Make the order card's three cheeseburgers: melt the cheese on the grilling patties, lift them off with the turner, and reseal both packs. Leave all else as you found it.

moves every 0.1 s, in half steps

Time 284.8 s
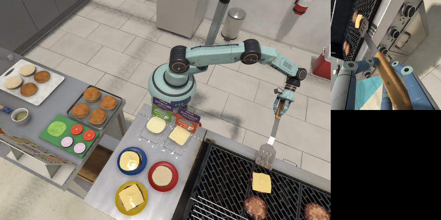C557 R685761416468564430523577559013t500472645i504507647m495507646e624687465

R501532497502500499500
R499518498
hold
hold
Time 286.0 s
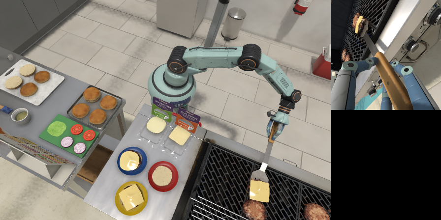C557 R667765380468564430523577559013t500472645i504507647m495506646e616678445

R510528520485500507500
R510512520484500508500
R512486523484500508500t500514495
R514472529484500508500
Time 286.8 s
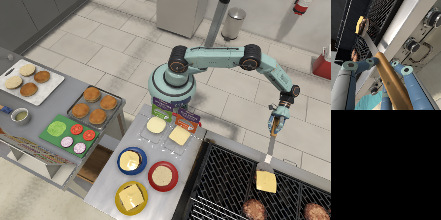C557 R671763388464551422518586548013t500473645i504507647m495507646e620685452

R500498500497500502500
R498498501495500503500
R489496505495502503500
R472490508497504502500
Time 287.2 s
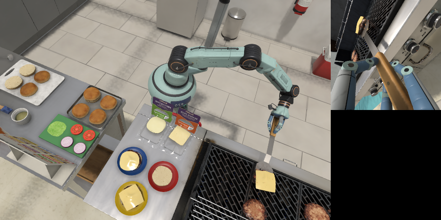C557 R670763388463550422517586547013t500473645i504507647m495507646e620684452

R453486516496508500500
R439482520496510500500
R435480521498510501500
R432480520498512501500
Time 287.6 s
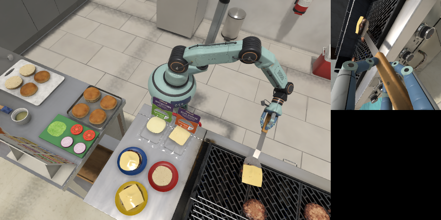C557 R656759392459551424522586546013t500473645i504507647m495507646e616674453

R431480518498512501500
R431480518499512503500
R431480518498514504500
R431482518497514502500
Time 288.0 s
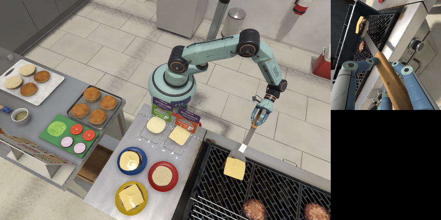C557 R641755396452551429526586545013t500473645i504507647m495507646e610663453

R435482511498516501500
R446484501498520501500
R451488494498524504500
R454490487498526504500
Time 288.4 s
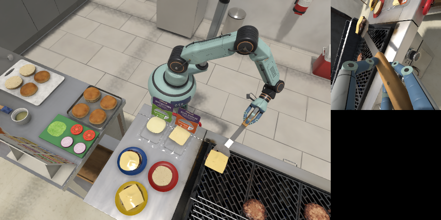C557 R629752396442552437532585541013t500473645i504507647m495507646e605658451

R452492474497526502500
R449494461497526502500
R439498449498524504500
R431502444498520504500
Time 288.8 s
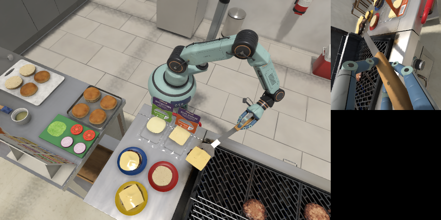C557 R616752387432552449539585534013t500473645i504507647m495507646e602658443

R426506441498516504500
R423508433497512502500
R426510429498510504500
R427510428498510504500
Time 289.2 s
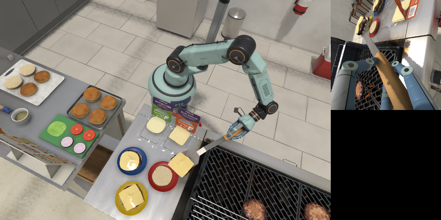C557 R600754373427552456542585530013t500473645i504507647m495507646e595657433

R430510428498512504500
R435508432498510504500
R450506449498506504500
R466504465497504502500
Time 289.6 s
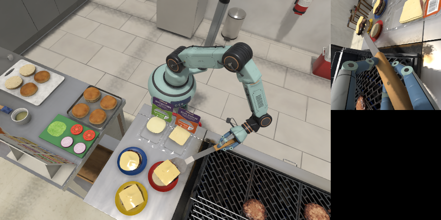C557 R587756360424552461545585527013t500473645i504507647m495507646e589659424

R481500481
R492498491498502504500
hold
R500500500499500506500
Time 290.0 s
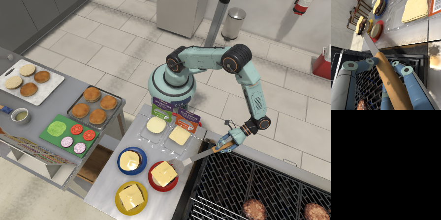C557 R585756358424552461545585527013t500473645i504507647m495507646e588660422

hold
hold
R501496502
R502486499503500493500
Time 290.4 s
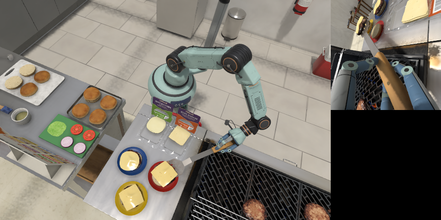C557 R586756358424553462545585527013t500473645i504507647m495507646e588660422

R501476497507502481500
R496468493510504475500
R490466492512506474500
R484452489512504471500
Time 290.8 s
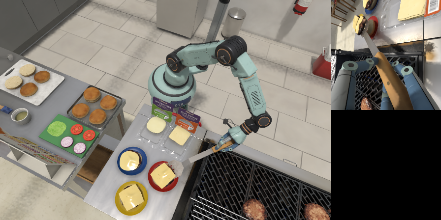C557 R585750356436571469563571533013t500473645i504507647m495507646e580651424

R477436486512502471500
R467420486512502471500i459478456m543477451
R460414485512500474500
R463424486509500477500
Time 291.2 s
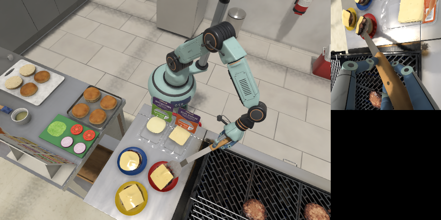C557 R578734353455587477578550538013t500472645i504507647m495507647e565639430

R469440489506500484500
R484468494503500493500t500515495
R499488498
R525500510
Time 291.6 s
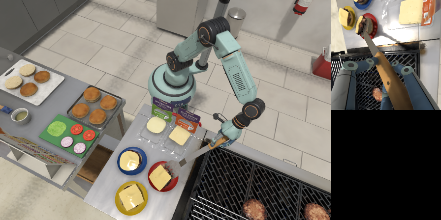C557 R576728352461590480581544540013t500472645i504507647m495507646e559635433

R551504520
R564504525497500507500
R568506528
R568504528498500504500
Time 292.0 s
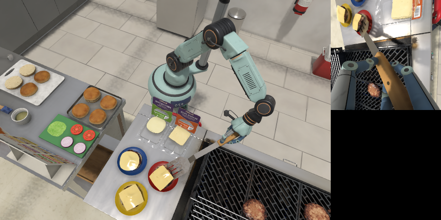C557 R590729358459589479580546539013t500472645i504507647m495506646e565637433

R571500528497500507500
R574504531494500513500
R576510530491500520500
R567510526491500520500m542478452
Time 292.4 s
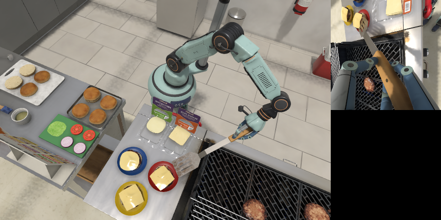C557 R605730364450583475574556537013t500472646i504507647m495506646e575642433

R549506521494500516500
R524502511
R507500503499500503500
hold
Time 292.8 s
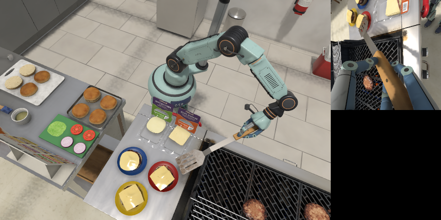C557 R610731366445579473571561536013t500472646i504507647m495506646e582646433

hold
R460478490494496506500
R422458479487490513500
R404448476485486517500
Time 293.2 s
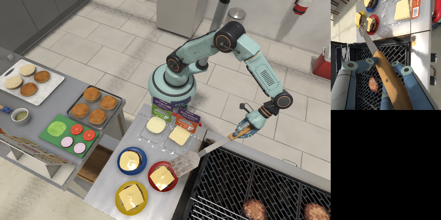C557 R599725363442574466565567535013t500472646i504507647m495506646e577642435

R403450475485486517500
R406452475486486516500
R402452477486486516500
R402456480488486515500
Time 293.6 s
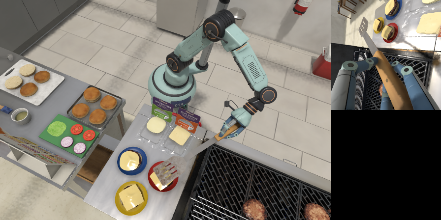C557 R578715357439564453554577534013t500472646i504507647m495506646e565633441

R400460481488484515500
R397462483491484515500
R396466486494484513500
R393472488496484512500
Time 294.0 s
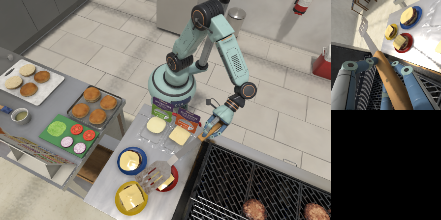C557 R556707353440555442542583536013t500472646i504507647m495506646e552627449

R390478492498482511500
R390486499501484509500
R388492503503486508500
R389500505505488504500
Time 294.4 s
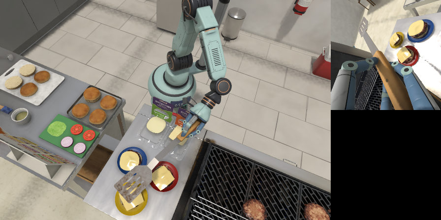C557 R532705352444552435533585541013t500472646i504507647m495506646e542623459

R389508505508488502500
R389514505509492496500
R390516502509494492500
R390506495506494491500
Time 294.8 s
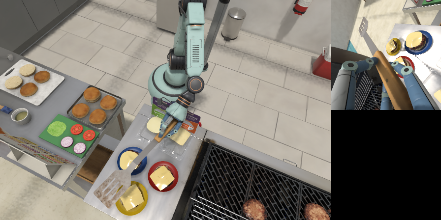C557 R508708352451559436533581549013t500472646i504507647m495506646e538622465

R389494490502494492500
R392480491498494494500
R391470494496492498500
R392466503494492502500
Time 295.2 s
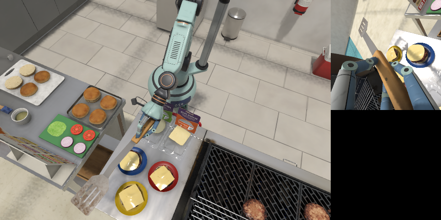C557 R485704350458560432534580550013t500471646i504507647m495506646e536622464

R394468513492492503500
R396470527493492504500
R399474539494492506500
R404480550495490508500
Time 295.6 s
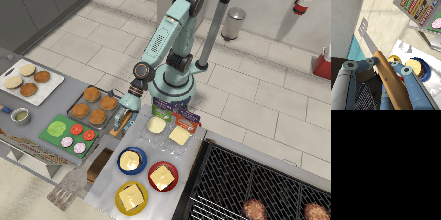C557 R462699356461556427528583548013t500471646i504507647m495506646e534622463

R408484557497490509500
R415490564499488510500
R419494571499488510500
R428498580501488509500
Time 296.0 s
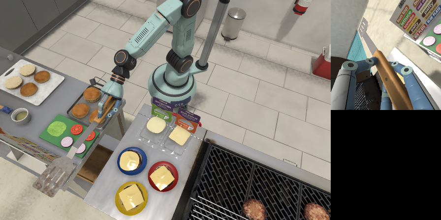C557 R444697370465553423518585550013t500471646i504507647m495506646e530622463

R436502586502486511500m542478453
R444508591501486509500
R452512595502488506500
R460512597503488505500
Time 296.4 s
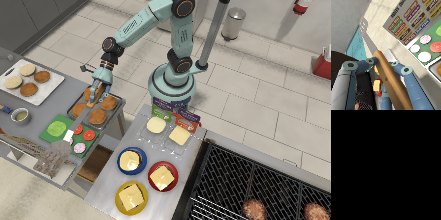C557 R433699391470552420507585552013t500471646i504507647m495506646e524623464

R468514599502488503500
R477518601501490502500
R483522603500490500500
R489524605501492497500
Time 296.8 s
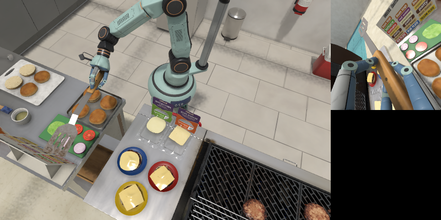C557 R428702413477552418502585553013t500471646i504507647m495506646e518623467

R492526603498494494500
R494530599499496491500
R493536600500498488500
R482542595499502487500
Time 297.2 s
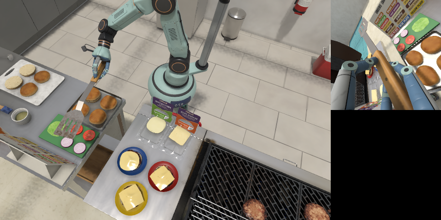C557 R426709435482552416506585552013t500471646i504507647m495506646e509625473

R469544589499506487500
R453540582501508490500
R442536580502506496500
R435534577502504499500
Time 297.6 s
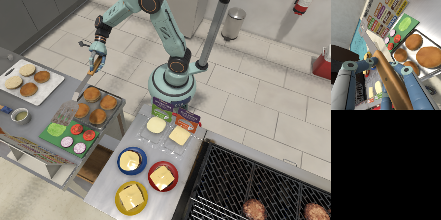C557 R416718453481553417513585551013t500471646i504507647m495506646e495630481

R433534574503504501500
R431536570504504502500
R428538570504504502500
R428544565502504503500
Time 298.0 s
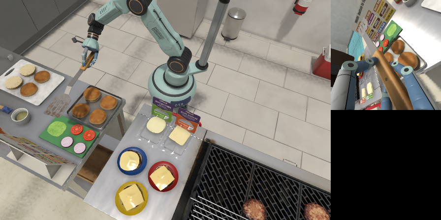C557 R400726469479555419513584553013t500471646i504507647m495506646e481640491

R427548561503504505500
R427554549
R425562534502502503500
R422566515502504503500
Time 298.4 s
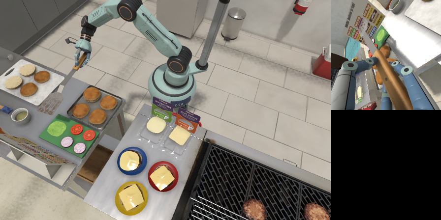C557 R384739478477555420512583554013t500471646i504507647m495506646e467654499

R419568495501506502500
R422564474503506501500i459479455
R422564460503506501500
R428558447500506500500
